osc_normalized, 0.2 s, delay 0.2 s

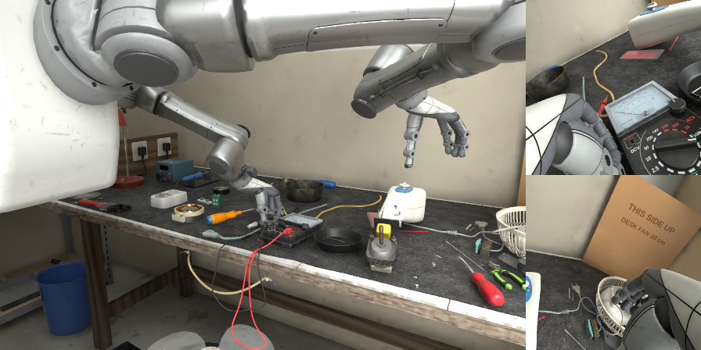R 679 -430 243, 21 0 -98, 75 -64 16, 98, tips 9 -6 134, 25 108 135, 6 108 135, -11 109 131. L 650 -45 18, -4 -22 -97, -98 17 0, 0, tips 19 -49 121, 19 -62 123, 7 -49 70, -11 -46 62. Camera -220 -582 389, 82 53 -22, 54 -84 -1

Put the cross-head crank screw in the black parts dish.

[0.000, 0.000, 0.000, 0.000, 0.000, 0.000, -0.90, 0.000, 0.000, 0.000, 0.000, 0.000, 0.000, 0.000, 0.000, 0.000, 0.000, 0.000, 0.000, -0.004, -0.028, 0.001, 0.000, 0.000, 0.000, 1.00, 0.000, 0.000, 0.000, -0.001, -0.006, 0.001, 0.000, 0.000, 0.000, 0.000, 0.000, 0.000]
